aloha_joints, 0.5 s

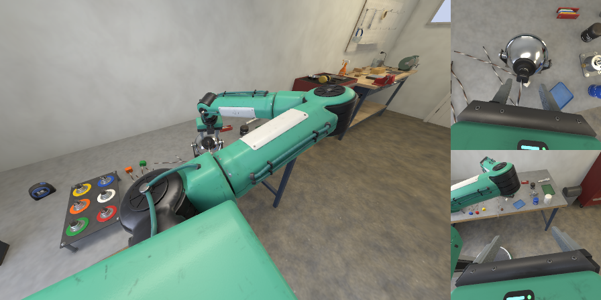R joints 84 24 -39 102 -78 88 -14, 524 -8 500, 5 77 -63, 99 3 11, 110. L joints 104 -2 95 123 -80 -62 128, 325 669 208, 11 39 -91, 96 -28 -1, 59. Torso joints 665. Camera 97 77 618, 37 69 -62, 88 -48 0
[1.814, -0.027, 1.659, 2.139, -1.399, -1.090, 2.232, 0.54, 1.473, 0.424, -0.676, 1.786, -1.358, 1.538, -0.238, 1.00, 0.665]

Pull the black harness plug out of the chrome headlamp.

[1.799, -0.015, 1.676, 2.128, -1.373, -1.083, 2.223, 0.54, 1.474, 0.423, -0.676, 1.784, -1.357, 1.539, -0.238, 1.00, 0.664]
